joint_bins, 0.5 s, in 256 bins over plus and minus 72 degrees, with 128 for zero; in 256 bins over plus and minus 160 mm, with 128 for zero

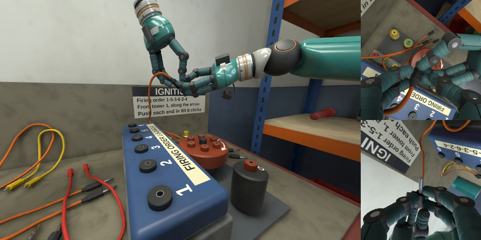R joints 65 60 -45 102 113 -26 -163, 569 -42 1091, 40 89 -22, -77 21 -60, 3, tips 0 -11 145, 12 10 146, -12 9 145. L joints 102 36 -55 69 -83 87 -71, 566 -22 1107, 9 -40 -91, -62 -74 26, 24, tips 0 20 146, 12 -19 147, -12 -21 147. Torso joints 469. Base. Head -4 13. Camera 201 -7 1071, 97 -7 -23, -7 -100 0

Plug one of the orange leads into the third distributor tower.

128 128 128 128 128 128 128 0 128 128 128 128 128 128 128 128 128 128 127 128 127 128 128 127 42 128 128 128 128 128 128 128 130 128 128 128 128 128 128 128
